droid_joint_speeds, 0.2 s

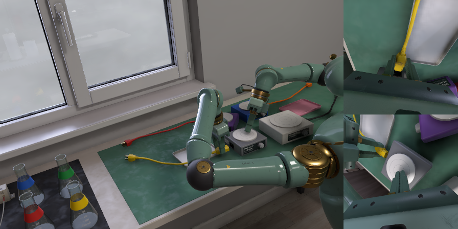R joints 132 -6 -81 79 -92 84 -156, 478 204 931, -8 49 -87, 61 -66 -43, 1. L joints 123 72 -73 115 -122 138 82, 484 335 892, -1 -11 -99, 100 -7 -1, 27. Torso joints 82. Camera -360 880 1544, 82 -36 -44, -45 -88 -13

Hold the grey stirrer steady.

[-0.01, 0.01, 0.01, 0.00, 0.01, 0.00, 0.00, 0.94, 0.00, 0.00, 0.00, 0.00, 0.00, 0.00, 0.00, 1.00, -0.001]
